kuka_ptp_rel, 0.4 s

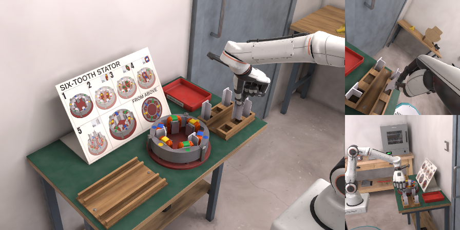R joints -3 7 109 -64 83 84, 554 -109 127, 0 0 -100, 3 -100 0, 0, tips 29 57 177, 30 75 177, 8 57 91, -14 53 84, -30 54 77. Torso joints 388. Base. Camera -103 924 961, 56 -56 -61, -68 -73 4

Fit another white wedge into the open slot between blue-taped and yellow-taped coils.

PTP_REL {A1 -3.13, A2 -4.67, A3 -3.21, A4 -0.49, A5 3.29, A6 -11.32}
